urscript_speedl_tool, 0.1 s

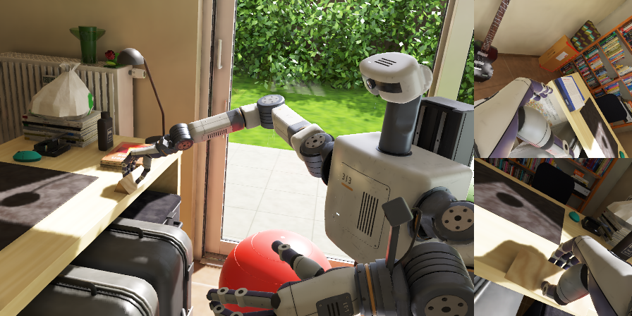R -317 612 1386, -32 94 -15, -93 -27 25, 31, tips 16 26 124, 21 72 125, 4 72 125, -13 73 122, -28 72 110. L 39 336 481, -66 18 73, 69 -25 68, 96, tips 15 12 123, 21 -106 124, 4 -106 125, -13 -107 122, -28 -104 102. Base. Camera 643, 2 35 94, 100 -7 0

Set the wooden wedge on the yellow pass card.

speedl(in_tool([0.003, 0.004, -0.011, -0.04, 0.00, 0.01]), a=5) # right
rq_move(97) # right
set_thumb([0.001, -0.039, -0.004]) # right
set_index([0.000, 0.031, -0.005]) # right
set_middle([-0.001, 0.027, -0.003]) # right
set_ring([0.000, 0.023, 0.000]) # right
set_little([0.005, 0.035, -0.003]) # right
speedl(in_tool([0.000, 0.000, 0.000, 0.00, 0.00, 0.00]), a=5) # left
rq_move(0) # left
set_thumb([0.000, 0.000, 0.000]) # left
set_index([0.000, 0.000, 0.000]) # left
set_middle([0.000, 0.000, 0.000]) # left
set_ring([0.000, 0.000, 0.000]) # left
set_little([0.000, 0.000, 0.000]) # left
set_base([0.000, 0.000, 0.00])
